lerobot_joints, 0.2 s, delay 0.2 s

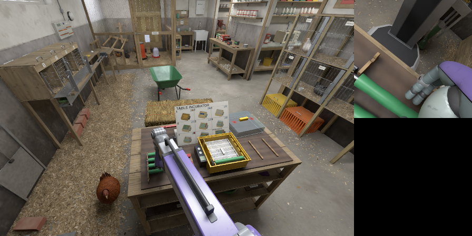R joints -9 86 59 5 -104 -164, 538 72 936, 31 -4 -95, -94 11 -31, 27, tips 15 26 122, 23 68 123, 6 68 123, -9 32 79, -18 32 70. Torso joints 704. Base. Camera 39 147 1696, 75 -23 -62, -29 -96 0
{"j1.pos": -8.8, "j2.pos": 85.6, "j3.pos": 59.0, "j4.pos": 4.8, "j5.pos": -103.6, "j6.pos": -164.2, "grip.pos": 29, "thumb_x.pos": 14.9, "thumb_y.pos": 26.3, "thumb_z.pos": 122.3, "index_x.pos": 23.3, "index_y.pos": 67.9, "index_z.pos": 122.7, "middle_x.pos": 6.5, "middle_y.pos": 68.4, "middle_z.pos": 122.9, "ring_x.pos": -8.5, "ring_y.pos": 31.5, "ring_z.pos": 78.6, "little_x.pos": -18.0, "little_y.pos": 31.8, "little_z.pos": 70.3, "t1.pos": 703.8, "forward.pos": 0.0, "left.pos": 0.0, "turn_left.pos": 0.0}

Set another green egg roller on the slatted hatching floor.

{"j1.pos": -9.0, "j2.pos": 85.0, "j3.pos": 60.0, "j4.pos": 4.6, "j5.pos": -103.2, "j6.pos": -164.9, "grip.pos": 29, "thumb_x.pos": 14.7, "thumb_y.pos": 25.7, "thumb_z.pos": 122.3, "index_x.pos": 23.3, "index_y.pos": 68.0, "index_z.pos": 122.7, "middle_x.pos": 6.4, "middle_y.pos": 68.4, "middle_z.pos": 122.9, "ring_x.pos": -8.5, "ring_y.pos": 30.9, "ring_z.pos": 77.8, "little_x.pos": -17.8, "little_y.pos": 31.9, "little_z.pos": 70.7, "t1.pos": 703.8, "forward.pos": 0.0, "left.pos": 0.0, "turn_left.pos": 0.0}
